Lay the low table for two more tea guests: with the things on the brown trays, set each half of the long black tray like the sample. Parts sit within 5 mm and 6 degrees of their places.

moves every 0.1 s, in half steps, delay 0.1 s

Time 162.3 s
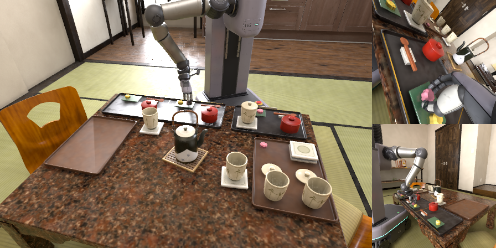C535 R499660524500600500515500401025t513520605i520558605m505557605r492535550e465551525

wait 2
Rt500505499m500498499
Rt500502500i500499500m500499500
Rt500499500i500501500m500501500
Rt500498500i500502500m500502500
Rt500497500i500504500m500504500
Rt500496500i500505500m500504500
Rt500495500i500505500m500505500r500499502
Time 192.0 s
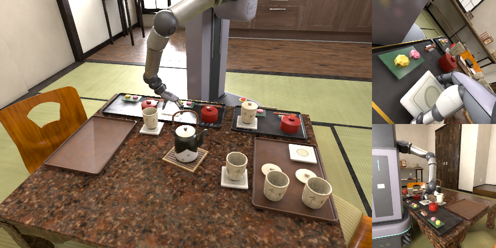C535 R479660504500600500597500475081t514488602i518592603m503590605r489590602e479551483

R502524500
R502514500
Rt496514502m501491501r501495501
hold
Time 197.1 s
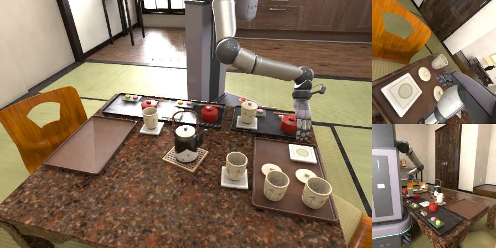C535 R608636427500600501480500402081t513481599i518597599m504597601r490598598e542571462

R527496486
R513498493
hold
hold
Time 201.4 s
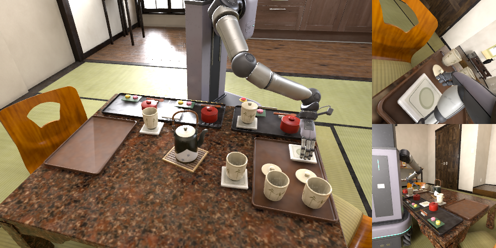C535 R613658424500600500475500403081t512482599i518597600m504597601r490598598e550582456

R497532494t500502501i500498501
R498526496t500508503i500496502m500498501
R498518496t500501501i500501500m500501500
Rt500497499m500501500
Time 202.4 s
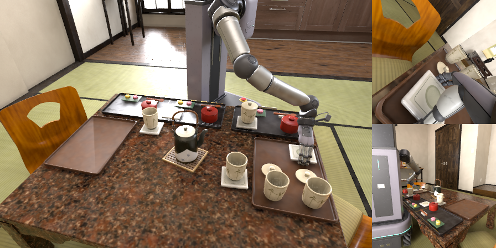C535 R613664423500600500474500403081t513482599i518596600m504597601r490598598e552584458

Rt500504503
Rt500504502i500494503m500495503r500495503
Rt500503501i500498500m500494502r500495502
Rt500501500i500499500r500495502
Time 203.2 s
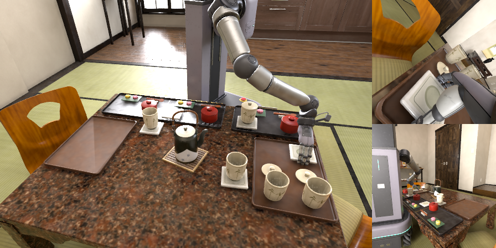C535 R613664423500600500474500403081t513487602i518592603m504591604r490591601e552584458

Rm500493501
R496488502t499518503r500497501
R489470505500502500500t498518503r500494502
R464456515500508500500i500488504r500497501
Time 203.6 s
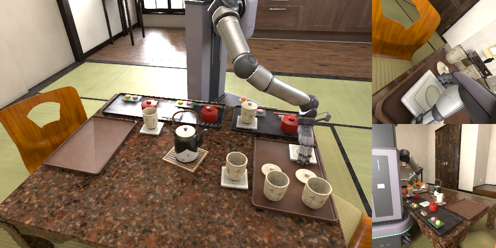C535 R612662424500600500474500403081t514489602i517592602m503591604r489591602e551584457

R429452528500516500500
R396454541500524500500
R375460549500528500500t497517503i500486504r501496501
R365464552500530500500e387472488
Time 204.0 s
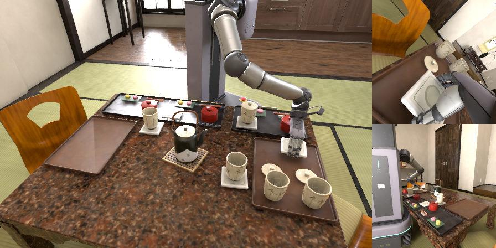C535 R596655429500600500462500407081t513488603i518593602m503591604r490591602e538579453

R359468553500532500500
R357470553500534500500
R357470551500534502500
R357472551500534502500
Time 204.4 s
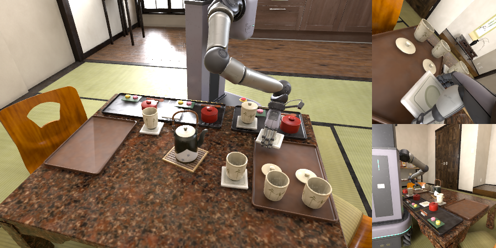C535 R576651436501600500448500414081t512488602i518592603m503591604r490591602e521574452

R355474551502534502500
R355476551502534502500
R357476551502534502500
R357476551500534502500
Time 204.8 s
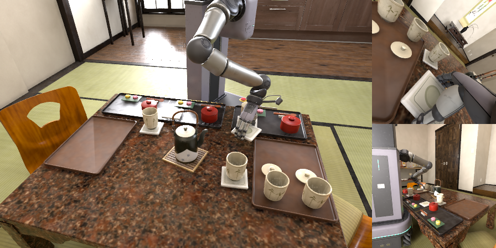C535 R553647444500600500433500425081t512488602i518592603m503591604r490591602e506563454

R359474549500534500500
R357476551500534500500
R359474553500534500500
R358474555500534502500e448404537
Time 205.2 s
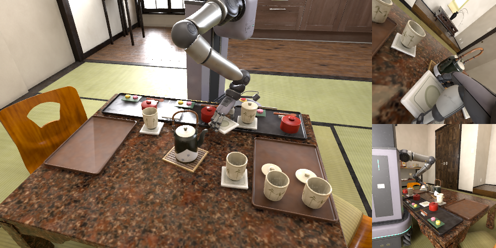C535 R527643453501600500419500441081t512488602i518592603m504591604r490591602e494550458

R360474555500534502500e461404535
R362472558502534502500e466404539
R364472560502532500500e476406540
R364470564500532500500e482408541
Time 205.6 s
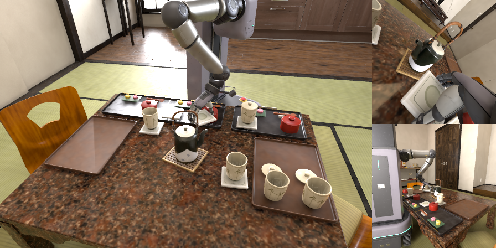C535 R508640461500600500411500455081t512488602i518592603m504591604r490591602e488535464

R365470566500532500500e490416539
R367470570500532502500e495426536
R369472572500530502500e497436534
R369476574502530500500t498516502m500492501e499448530
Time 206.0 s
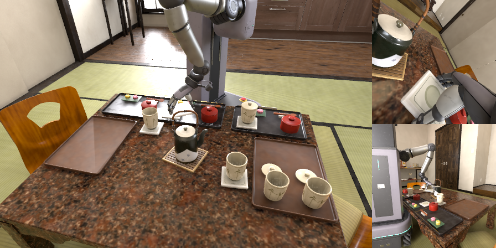C535 R486636471500600500404500471081t512488602i518592603m504591604r490591601e486523470

R368480576502528500500e498462526
R368484576502528500500
R370490580500528502500
R370496580500528502500
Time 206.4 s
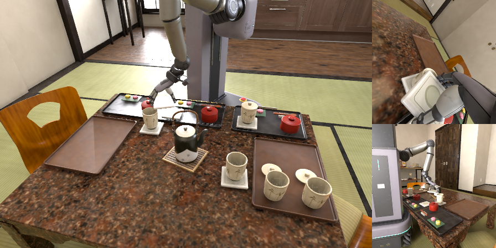C535 R465634483501600500401501486081t512489603i518593602m503591604r490592601e485518474

R372504581500526502500
R372512581502526500500
R374522581502524500500
R374530581502524502500
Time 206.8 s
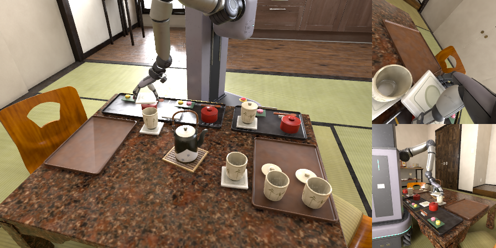C535 R444636495501600499400501501081t512489603i518593602m503592604r490592601e480522478

R376536579502522502500
R376542577502522502500
R379550575502522502500
R383556574502520502500
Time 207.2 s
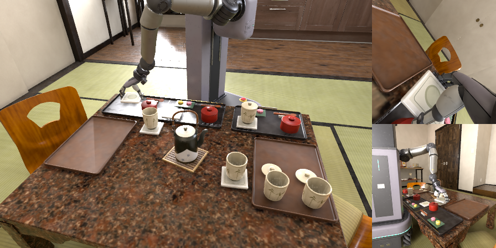C535 R424643507501600500401501513081t512489603i518593602m503592604r490592601e473533486

R387564574502520502500t498514502m501490502r500495502
R397566569502518500500
R414564558500516500500
R440552543r500493502
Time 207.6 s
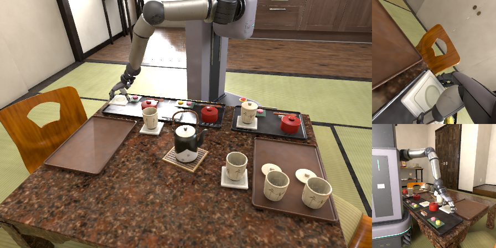C535 R406653518501600500403501523081t512489603i518593602m504591605r490592602e467547500

R463536527500506502500
R483520514
R491510507
hold
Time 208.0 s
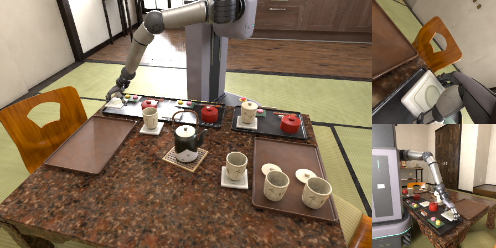C535 R401658521500600500403500526081t513489603i518593602m504591605r490591602e467554505

hold
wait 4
R502496498
hold
hold
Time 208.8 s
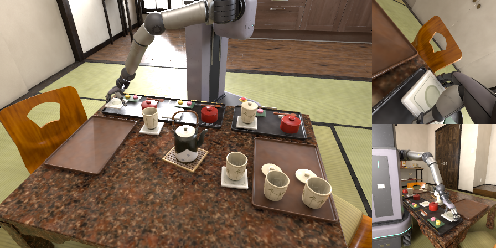C535 R401658521500600500403500526081t513489603i518593602m504591605r490591602e467555505

hold
R504510500t498513502i499485504m500491501
R506524501500498500500
R506528499
R502522498
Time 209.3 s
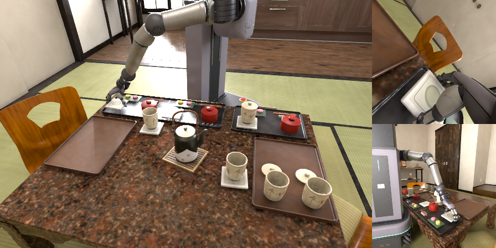C535 R402661521500600500403500525081t513488603i517592602m504591605r489591602e468558506

R502512498
hold
hold
hold
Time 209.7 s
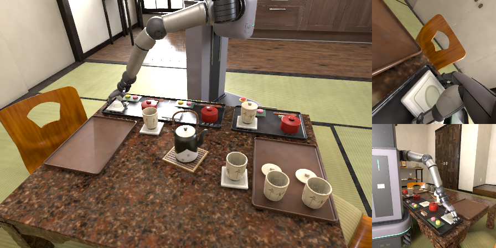C535 R402663521500600500403500525081t513488602i517592603m503591605r490591602e468560506

R502500500t498510502i500489503m500493501r501495501
Rt499503501i500496502m500498501r500498500
Rt500499500i500501500m500501500r500501500
Rt500499500i500502499m500502499r500503499
Rt500499500i500503498m500504498r500504498
Rt500498499i500504497m500505497r500505497
R500498500t500496497i500504496r500502498
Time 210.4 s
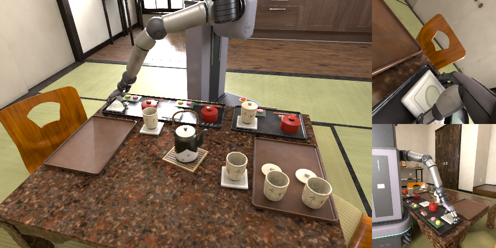C535 R402663521500600500403500525081t513484601i518596600m503595603r489595600e468560506

Rt500497498i500501499m500500499
R500492500t500500499i500498501r500499500
R500470502t500502501i500496503m500498501
R500448500
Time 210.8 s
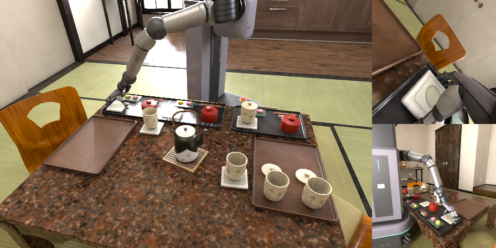C535 R402661521500600500403500525081t513483600i518595601m503595602r489595599e468559506

R500450500
R502468498t500501500
Rt500501500
hold
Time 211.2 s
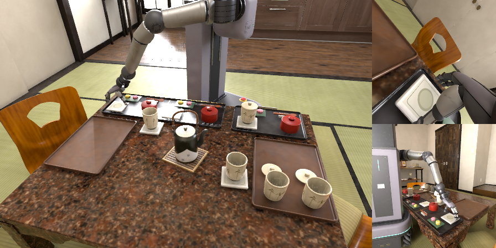C535 R402657521500600500403500525081t513484600i518594601m503595603r489595599e467553505

hold
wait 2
Rt500501501i501499501m500499500r500493502
Rt500503502i502497502m501498501r500470500
Rt500505503i502495503m502496502r501446481
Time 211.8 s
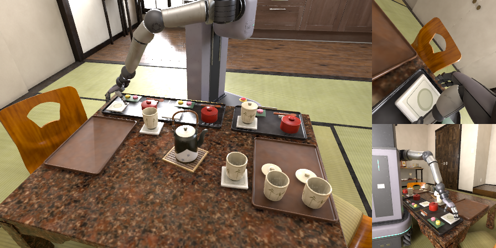C535 R402657521500600500403500525081t512485601i519593602m504594603r489584601e467553505

Rm502496502r502450460
Rr502472461
hold
hold
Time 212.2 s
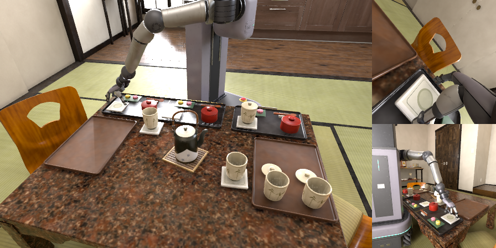C535 R402657521500600500403500525081t513490603i520588605m506590605r491534560e467553505

Rr500500495
R509490495500498500500t500501500m500499500
R522476482500496500500
R542460462500494500500
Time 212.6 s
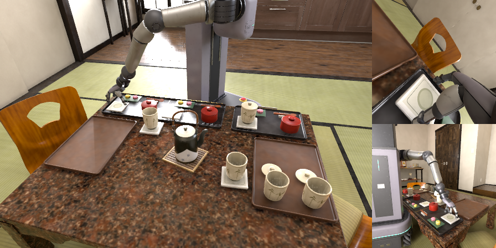C535 R403655520500600500403500524081t513491603i520588605m506589605r491534556e467551504

R564448442500490500500
R583440425500488500500
R596438414500486500500
R605440411500484500500
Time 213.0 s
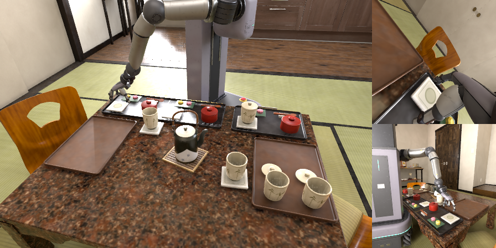C535 R414647510500600499402500519081t513491603i520588605m506589605r491534555e470539491

R609442412502484498500
R610444414502484498500
R610442414500484498500
R609442410500482498500
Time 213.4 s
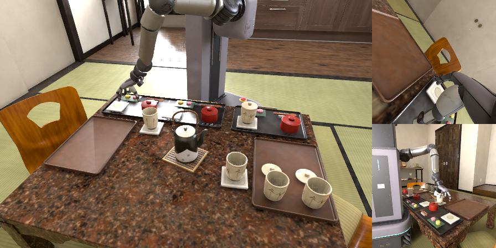C535 R430638496500600500401500510081t513491603i520588605m506589605r491534555e480527476

R607438405500480500500
R605436403498480500500
R605434403498480500500
R605432405498480500500
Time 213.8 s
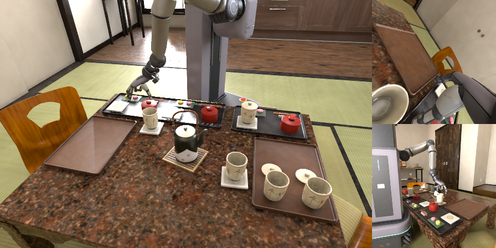C535 R447628482500600500400500500081t513491603i520588605m506589605r491534555e490514472

R603432405500480500500e588424482
R605434407500480500500e596430481
R605438407500480498500e606436482
R607440407500480498500e614442484
